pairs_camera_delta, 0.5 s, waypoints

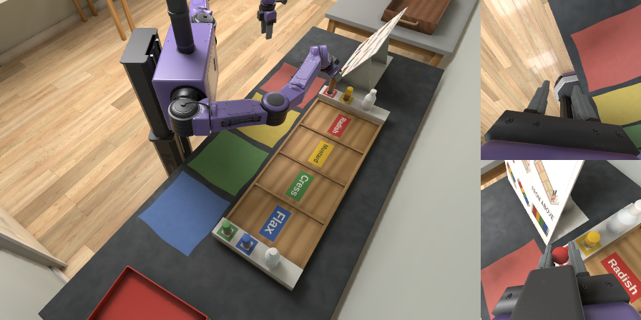R 424 -376 1271, 59 12 80, 52 70 -49, 30. L 127 -616 1390, 2 56 83, 35 77 -53, 44. Base. Camera 1800, -3 -56 -83

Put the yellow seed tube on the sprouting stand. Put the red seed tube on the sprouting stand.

R: position x=+1 y=+4 z=+4 rotation rx=+0.0 ry=+0.1 rz=+0.0 grip=-10 | L: position x=+0 y=+0 z=+0 | base forward=+0 left=+0 turn_left=+0.0
